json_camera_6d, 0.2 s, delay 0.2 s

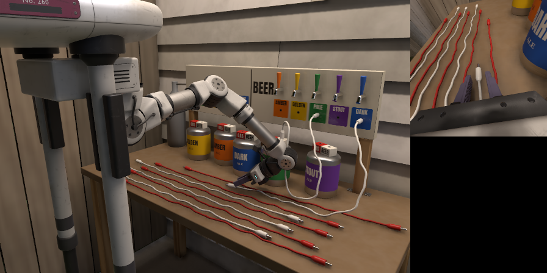R 134 178 1240, -72 44 54, 48 -25 84, 31. Base. Camera 539, -1 -96 -27
{"arm": {"position": [0.134, 0.178, 1.240], "rotation": [-0.507, -0.862, 0.028, 0.477, -0.253, 0.842], "gripper": 0.031}, "base": [0.000, 0.000, 0.000]}

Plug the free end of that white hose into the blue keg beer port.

{"arm": {"position": [0.113, 0.194, 1.253], "rotation": [-0.472, -0.878, 0.076, 0.549, -0.226, 0.805], "gripper": 0.027}, "base": [0.000, 0.000, 0.000]}
